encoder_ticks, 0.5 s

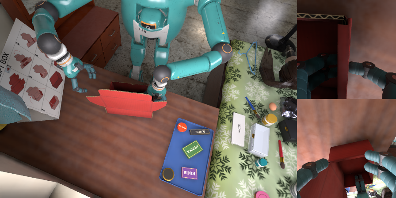R joints 69 65 -34 91 95 -91 -133, 529 -243 150, 0 37 -93, -99 15 6, 60, tips 0 -39 138, 12 38 139, -12 38 139. L joints 82 39 -63 89 72 -86 -25, 512 63 26, 1 -7 -100, -1 100 -7, 5, tips 0 10 127, 12 -12 131, -12 -12 131. Torso joints 432. Base. Camera 955 37 796, -51 0 -86, -11 99 6
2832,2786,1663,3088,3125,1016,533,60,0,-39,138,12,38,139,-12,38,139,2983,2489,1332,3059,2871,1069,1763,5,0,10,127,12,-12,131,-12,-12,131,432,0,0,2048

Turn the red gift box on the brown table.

2834,2784,1662,3085,3124,1015,532,60,0,-40,137,12,38,139,-12,38,139,2982,2490,1332,3059,2871,1070,1761,0,0,7,125,12,-6,128,-12,-7,128,432,28,68,1934
